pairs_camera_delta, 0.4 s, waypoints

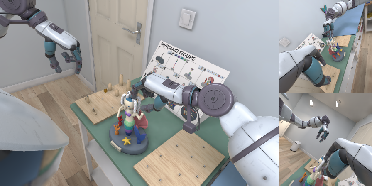R 1 27 586, -50 40 76, -59 -80 3, 17, tips 21 31 153, 23 83 155, 9 54 92. L -266 -88 640, -7 79 61, -100 -4 -7, 28, tips 21 -24 153, 22 -91 155, 9 -54 93. Camera 609, 8 -79 -60

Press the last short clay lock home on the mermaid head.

R: position x=+0 y=-8 z=-7 rotation rx=-0.9 ry=+0.4 rz=-0.6 grip=-4 thumb thumb_x=+0 thumb_y=+4 thumb_z=+0 index index_x=+0 index_y=+0 index_z=+0 middle middle_x=+0 middle_y=+0 middle_z=+0 | L: position x=+26 y=-8 z=+17 grip=+8 thumb thumb_x=+0 thumb_y=+5 thumb_z=+0 index index_x=-1 index_y=-6 index_z=+0 middle middle_x=+0 middle_y=+0 middle_z=+0
